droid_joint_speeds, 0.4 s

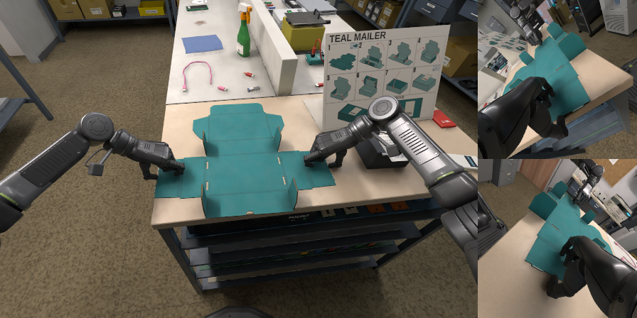R joints 53 37 -44 61 98 -87 -83, 515 -242 -1, -1 11 -99, -7 99 11, 29, tips 16 17 107, 16 77 107, 6 43 75, -10 40 66, -22 39 60. L joints 48 46 -50 82 100 -70 -65, 479 208 -1, 1 -11 -99, -10 99 -11, 29, tips 17 -17 107, 16 -78 107, 6 -44 74, -10 -40 66, -22 -39 60. Torso joints 333. Base. Head 0 48. Camera 79 0 542, 65 0 -76, 0 -100 0

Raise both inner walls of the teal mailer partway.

[0.01, 0.00, 0.01, 0.04, 0.01, -0.01, 0.05, 0.70, 0.000, 0.000, 0.000, 0.000, 0.000, 0.000, 0.000, 0.000, 0.000, 0.000, 0.000, 0.000, 0.000, 0.000, 0.000, 0.01, -0.01, 0.01, 0.01, 0.01, -0.01, 0.03, 0.70, -0.003, 0.000, 0.001, 0.000, 0.000, 0.000, 0.000, 0.000, 0.000, 0.000, 0.000, 0.000, 0.000, 0.000, 0.000, 0.000, 0.000, 0.000, 0.000, 0.00, 0.00]
